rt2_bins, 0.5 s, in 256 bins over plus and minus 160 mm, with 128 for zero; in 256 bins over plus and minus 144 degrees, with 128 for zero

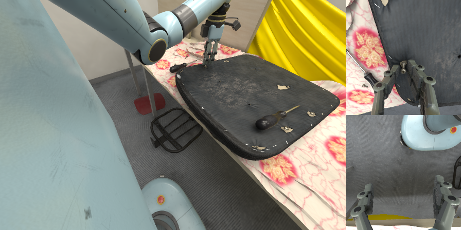R 217 -242 743, 0 0 -100, 0 100 0, 104. L 546 424 838, 0 0 -100, -43 -90 0, 17. Camera 116 63 1104, 34 52 -78, 83 -55 0

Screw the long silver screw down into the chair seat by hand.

0 128 128 128 128 128 128 0 128 128 128 128 128 96 235
